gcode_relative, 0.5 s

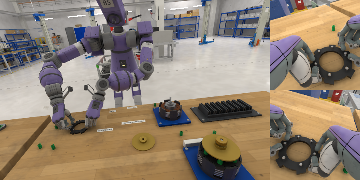R 539 -285 7, 0 38 -93, 100 -1 0, 7, tips 17 31 107, 18 63 108, 6 43 74, -10 40 66. L 541 -198 7, -1 -38 -93, -100 1 1, 8, tips 17 -31 106, 18 -63 108, 6 -44 74, -10 -40 66. Base. Camera 1115 47 440, -91 2 -41, 7 99 -9

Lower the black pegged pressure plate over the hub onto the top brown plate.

T1 G91 G1 X0.0 Y0.0 Z-3.4 A0.0 B0.0 C0.0 S0.6
T1 M100 (thumb) 0.2 5.3 -0.4
T1 M100 (index) 0.1 -5.2 -0.2
T2 G91 G1 X-0.1 Y0.2 Z-3.3 A0.0 B0.0 C0.0 S1.6
T2 M100 (thumb) 0.2 -5.4 -0.1
T2 M100 (index) 0.1 4.8 0.2
